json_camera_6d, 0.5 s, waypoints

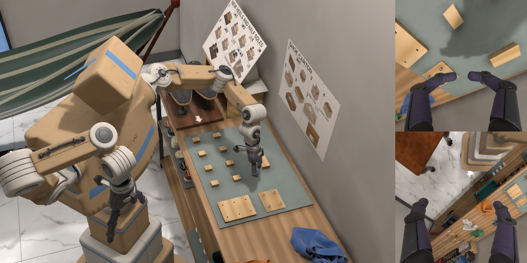R -196 241 1325, -2 70 71, 51 -61 61, 126, tips 0 -74 146, 0 74 147. L 253 167 1987, 22 73 65, 29 -69 67, 19, tips 0 20 129, 0 -15 130. Base. Camera 1619, 1 -70 -72
{"right": {"position": [-0.196, 0.241, 1.325], "rotation": [-0.861, -0.372, 0.346, 0.508, -0.610, 0.609], "gripper": 0.126, "thumb": [0.000, -0.074, 0.146], "index": [0.000, 0.074, 0.147]}, "left": {"position": [0.253, 0.167, 1.987], "rotation": [-0.932, -0.044, 0.361, 0.291, -0.686, 0.667], "gripper": 0.019, "thumb": [0.000, 0.020, 0.129], "index": [0.000, -0.015, 0.130]}, "base": [0.000, 0.000, 0.000]}

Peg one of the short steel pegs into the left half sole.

{"right": {"position": [-0.197, 0.243, 1.324], "rotation": [-0.861, -0.373, 0.345, 0.508, -0.610, 0.608], "gripper": 0.126, "thumb": [0.000, -0.074, 0.146], "index": [0.000, 0.074, 0.147]}, "left": {"position": [0.343, 0.282, 1.936], "rotation": [-0.851, -0.098, 0.517, 0.453, -0.635, 0.626], "gripper": 0.017, "thumb": [0.000, 0.017, 0.130], "index": [0.000, -0.016, 0.131]}, "base": [0.000, 0.000, 0.000]}
